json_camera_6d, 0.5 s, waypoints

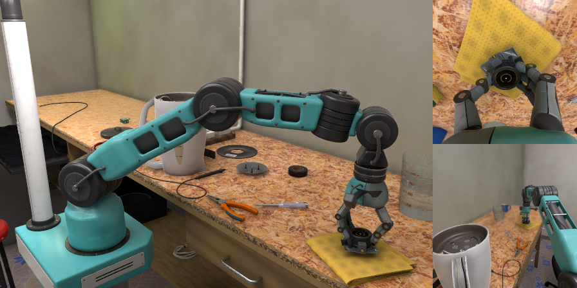R 299 184 798, 0 95 31, -78 -19 60, 40, tips 0 -26 120, 19 23 123, 0 29 123, -19 26 123. Camera 467, 0 -95 -31
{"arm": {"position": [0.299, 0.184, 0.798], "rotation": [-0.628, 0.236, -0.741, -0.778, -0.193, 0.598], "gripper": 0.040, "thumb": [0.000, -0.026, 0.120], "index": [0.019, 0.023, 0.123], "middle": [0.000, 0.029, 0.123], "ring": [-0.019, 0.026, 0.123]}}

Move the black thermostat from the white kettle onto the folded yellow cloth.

{"arm": {"position": [0.299, 0.180, 0.797], "rotation": [-0.628, 0.237, -0.741, -0.778, -0.193, 0.598], "gripper": 0.052, "thumb": [0.000, -0.034, 0.121], "index": [0.019, 0.035, 0.124], "middle": [0.000, 0.036, 0.124], "ring": [-0.019, 0.034, 0.123]}}
